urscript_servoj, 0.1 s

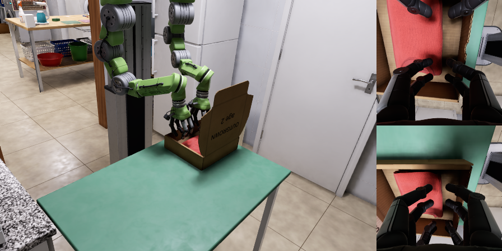R joints -12 -24 42 92 138 131 -34, 416 -99 81, 10 12 -99, -100 1 -10, 25, tips 18 -20 146, 18 21 146, -18 21 146, -18 -20 146. L joints -25 -37 79 56 40 -110 60, 415 21 80, 9 -12 -99, -100 0 -9, 25, tips 19 21 147, 18 -20 146, -18 -21 146, -18 20 146. Torso joints 830. Base. Camera 1174 -947 747, -57 67 -48, 73 68 7
servoj([-0.2146, -0.4113, 0.7361, 1.6131, 2.4105, 2.2877, -0.5868]) # right
rq_move(205) # right
set_thumb([0.018, -0.020, 0.146]) # right
set_index([0.018, 0.021, 0.146]) # right
set_middle([-0.018, 0.021, 0.146]) # right
set_ring([-0.018, -0.020, 0.146]) # right
servoj([-0.4347, -0.6534, 1.3824, 0.9859, 0.6987, -1.9252, 1.0549]) # left
rq_move(204) # left
set_thumb([0.019, 0.021, 0.147]) # left
set_index([0.018, -0.020, 0.146]) # left
set_middle([-0.018, -0.021, 0.146]) # left
set_ring([-0.018, 0.020, 0.146]) # left
set_torso([0.830])
set_base([0.000, 0.000, 0.0000])

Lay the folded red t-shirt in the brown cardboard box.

servoj([-0.2221, -0.4508, 0.7774, 1.6729, 2.3797, 2.3092, -0.5989]) # right
rq_move(204) # right
set_thumb([0.018, -0.021, 0.146]) # right
servoj([-0.4465, -0.7154, 1.4300, 1.0546, 0.6773, -1.9373, 1.0688]) # left
rq_move(203) # left
set_thumb([0.019, 0.021, 0.146]) # left
set_index([0.018, -0.021, 0.146]) # left
set_ring([-0.018, 0.021, 0.146]) # left
